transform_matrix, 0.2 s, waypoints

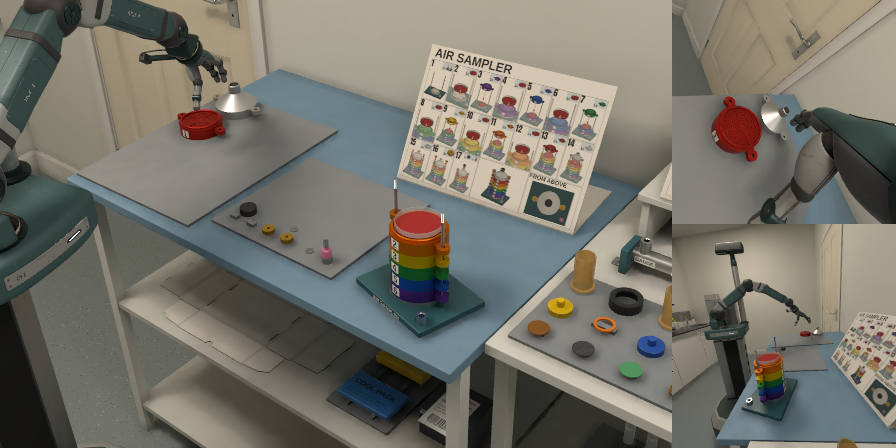R 30 707 135, 15 3 -99, -23 97 -1, 96, tips 14 -28 114, 21 122 114, 4 122 115. Base. Camera 1264 -856 1085, -42 71 -56, 88 47 -6
matrix: -0.962 -0.230 0.148 0.030 -0.229 0.973 0.027 0.707 -0.150 -0.008 -0.989 0.135; gripper: 0.096; thumb: 0.014 -0.028 0.114; index: 0.021 0.122 0.114; middle: 0.004 0.122 0.115
base: 0.000 0.000 0.000

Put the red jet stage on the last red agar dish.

matrix: -0.946 -0.289 0.144 -0.018 -0.286 0.957 0.044 0.729 -0.151 0.000 -0.989 0.116; thumb: 0.015 -0.029 0.114; index: 0.021 0.121 0.114; middle: 0.004 0.122 0.116
